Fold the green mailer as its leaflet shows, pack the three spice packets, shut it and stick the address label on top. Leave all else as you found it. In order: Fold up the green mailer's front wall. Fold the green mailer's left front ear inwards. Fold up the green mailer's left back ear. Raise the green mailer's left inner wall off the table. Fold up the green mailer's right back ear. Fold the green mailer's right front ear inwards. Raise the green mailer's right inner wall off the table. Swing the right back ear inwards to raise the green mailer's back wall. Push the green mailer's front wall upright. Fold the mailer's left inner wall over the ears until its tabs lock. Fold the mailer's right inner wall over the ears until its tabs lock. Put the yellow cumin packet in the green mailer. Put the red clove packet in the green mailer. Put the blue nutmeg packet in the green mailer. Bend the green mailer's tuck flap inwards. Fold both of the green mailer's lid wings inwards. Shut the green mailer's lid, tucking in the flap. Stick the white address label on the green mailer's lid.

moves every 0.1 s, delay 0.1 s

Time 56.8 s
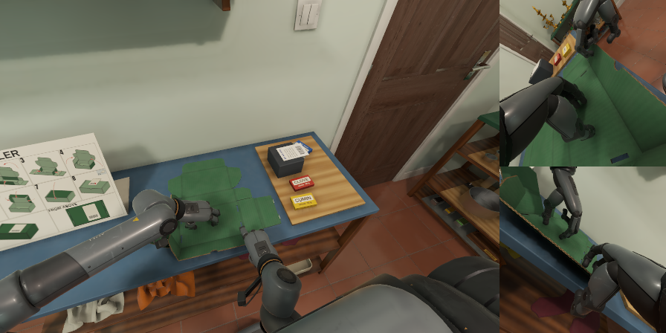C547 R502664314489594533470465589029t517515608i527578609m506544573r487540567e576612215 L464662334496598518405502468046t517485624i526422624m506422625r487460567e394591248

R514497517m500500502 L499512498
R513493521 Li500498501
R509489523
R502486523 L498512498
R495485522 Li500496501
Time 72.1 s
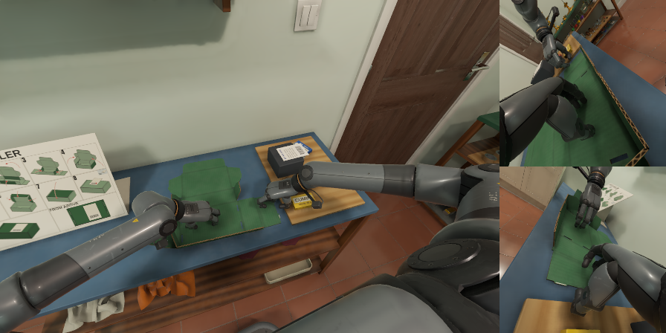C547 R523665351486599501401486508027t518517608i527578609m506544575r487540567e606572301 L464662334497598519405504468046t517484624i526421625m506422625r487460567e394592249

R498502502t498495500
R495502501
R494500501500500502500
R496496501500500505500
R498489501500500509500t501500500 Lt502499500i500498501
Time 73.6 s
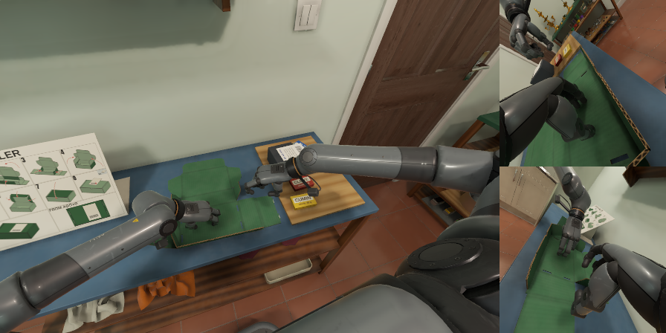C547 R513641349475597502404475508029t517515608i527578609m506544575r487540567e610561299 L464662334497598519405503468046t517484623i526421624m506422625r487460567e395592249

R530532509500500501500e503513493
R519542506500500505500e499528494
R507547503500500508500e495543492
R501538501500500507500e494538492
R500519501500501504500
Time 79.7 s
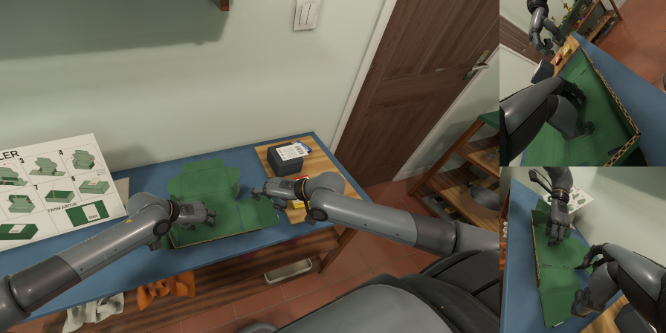C547 R514646342472595514417469547029t517515608i527578609m506544575r487540567e613591267 L459662332497598519405504468046t517480623i527415625m506422625r487460567e392590246

R482502477501521500500e462557435 L485509496t501512501i499505500
R478505470501524500500e449552429 L486509496t500503501i500500499m500501500
R475505466501525500500e434542421 L491512497t500496500i500501500m500503500r500500498
R473505464501526500500e421527416 L496513498t500491499i500503500m500505499r500500497
R472504464501526499500e413507417 L498513499t501493499
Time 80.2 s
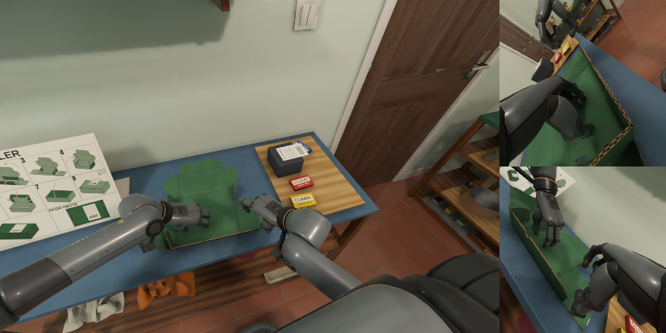C547 R503647327480594526446467577029t517515608i527578609m506544575r487540567e583615228 L456662332497598519405503468045t517481623i527416625m506424624r487460565e390589245

R475503470501522499500e426492433 Lt501496499i500503500m500501499r500500497
R485501486501512500500e460491466 Lt501499500i500503500m500498500r500500497
R495501498501504500500e488496490 L499513499t501500500i500503500r500500497
Lt500502501i500502500m500498501r500499498
hold
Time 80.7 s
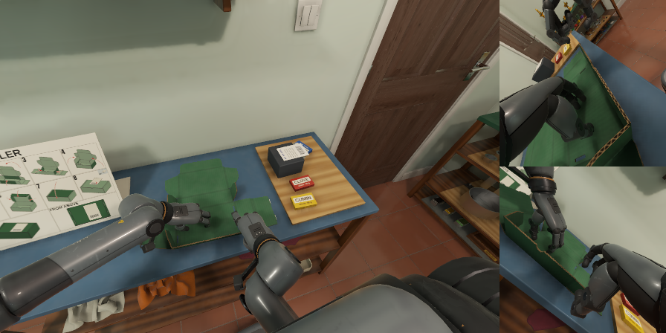C547 R497648318486594531463466587029t517515608i527578609m506544575r487540567e563612210 L456662332497598519405504468045t516482623i527416624m506424624r487460561e390589245

R500505503 Lm500499500r500499501
R503516509e514506514 Lm500499500r500500502
R506527514e524510524 Lt500501500
R509531517e524510527 Lr500501502
R508527518e520508526 Lt501501500
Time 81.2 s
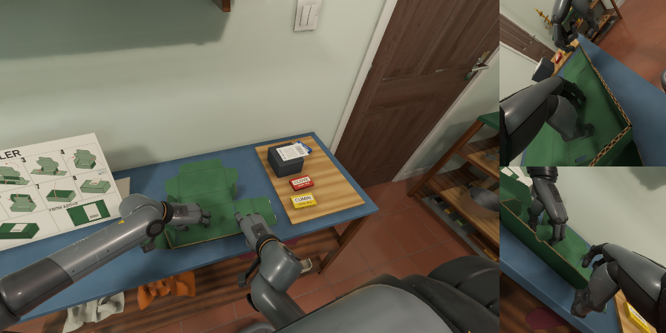C547 R500657323486594531463466586029t517515608i527578609m506544575r487540567e571615218 L456662332497598519405504468046t516483623i527417624m506423624r487459563e390589245

R507513524e515508527 Lt501499501
R506505528499501499500e509509528 Lt501498501i500501501m500501500r500500499
R498495530m500500502 Lr500499498
R492492526m500500501 Li500501500
R485492521 Lt500499500
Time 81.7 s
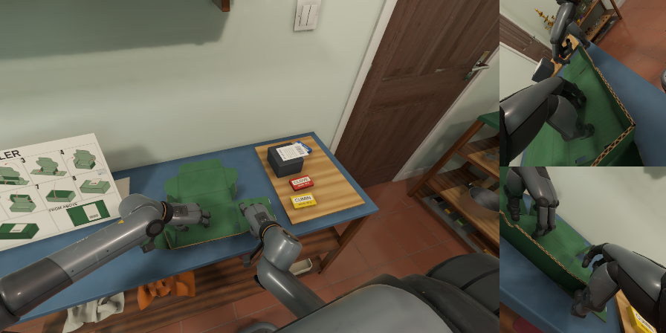C547 R501658335487594531463466587029t517515608i527578609m506544575r487540567e574620233 L456662332497598519405504468045t516482623i527417625m506424624r487459562e390589245

R480493517 Lt501500500m500499500
R475494512 Lr500500501
R473496506e490507518 Lt500501500
R473499499t501501499e496504518 Li500500501r500501502
R476502494e499503514
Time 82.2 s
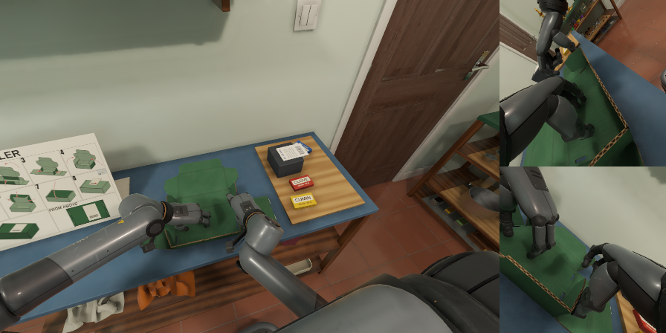C547 R488655340487594531463466587029t516515608i527578609m506544575r487540567e568624243 L456662332497598519405504468046t516482623i527417624m506423624r487459563e391589245

R479504489e499501507 Lt501499500i500501500
R485503489e498501501 Lt501498500m500501500r500500499
R499494498 Lt501497500i500501500r500499498
R511482508t502499500
R516469514t501499500 Lt501499501r500499498
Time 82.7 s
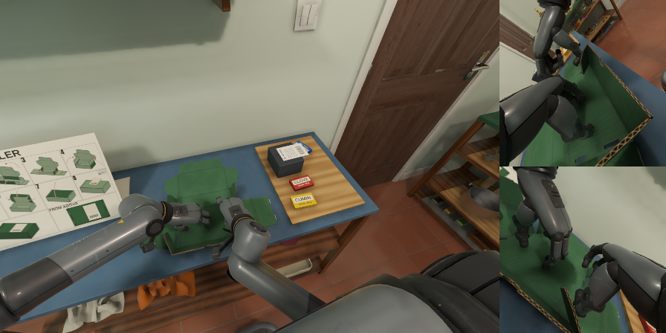C547 R485652337487594531463466587028t518516607i527578609m506544575r487540567e570624246 L456662332498598519405504468046t516482623i527416624m506424624r487459562e391589245

R514466514 Lr500500499
R508479509t499499500 Lt501500501i500501500
R501494504500500500500 Lm500499500r500500501
Lt500501500
Lr500500502
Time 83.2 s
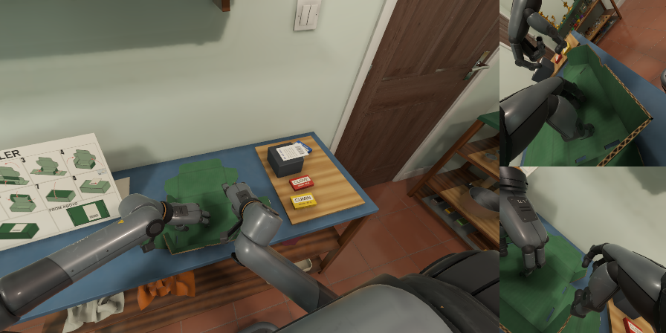C547 R489642340486594531463466586029t517515608i527578609m506544575r487540567e572624249 L456662332497598519405503468046t516482623i527416624m506423624r487459562e391589245

Lr500501502
Lt501500501
Lt501498501m500501500
R508502510498495499500 Lt501497501i500502501r500500498
R523501525496485498500e539487534 Lt501498500
R535502533494478497500e558473548 Li500502500r500499498
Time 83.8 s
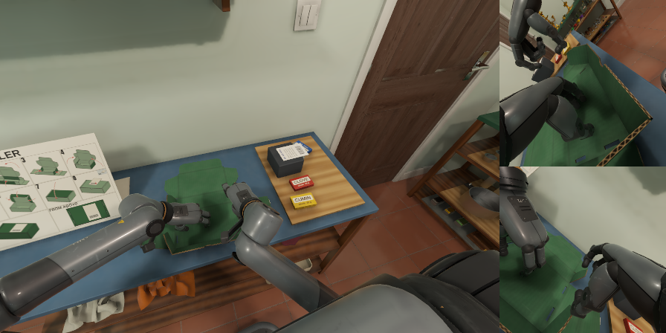C547 R492643343486595529458468585029t517515608i527578609m506544575r487540567e579622255 L456662332497598519405504468045t516481623i527416625m506423624r487460563e391589245

R541507531494476496500e562461547 Lt501501500i500502500
R542514523494476496500e559451541 Li500501500m500499500
R541522515494477495500e551444536 Lr500500501
R536532509495481495500
R527544507496486496500 Lr500501502
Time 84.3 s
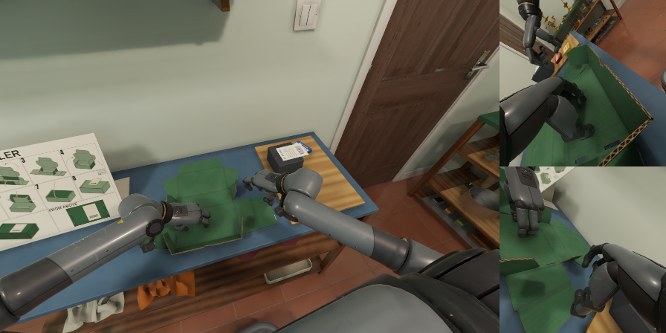C547 R513651353485598513423481561029t517515608i527578609m506544575r487540567e606597276 L456662332497598519405504468046t516482623i527417624m506423624r487459562e391589245

R516540504497491498500
R506520503
R500506501 Lt501499500m500501500r500500499
hold
Lr500499499
